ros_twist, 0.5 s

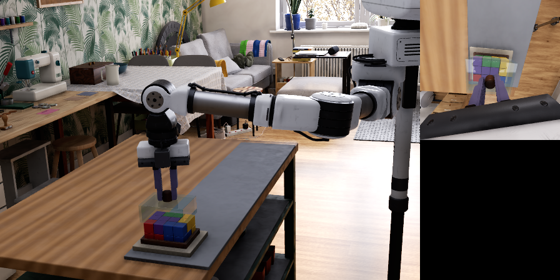R 786 264 999, -1 0 -100, -100 4 1, 21. Base. Camera 687 1490 1466, 0 -96 -27, -100 2 -4

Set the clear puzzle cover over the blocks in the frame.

twist: {linear: {x: 0.000, y: 0.000, z: -0.049}, angular: {x: 0.00, y: 0.00, z: 0.00}}
gripper: {position: 0.011}
cmd_vel: {linear: {x: 0.000, y: 0.000}, angular: {z: 0.000}}
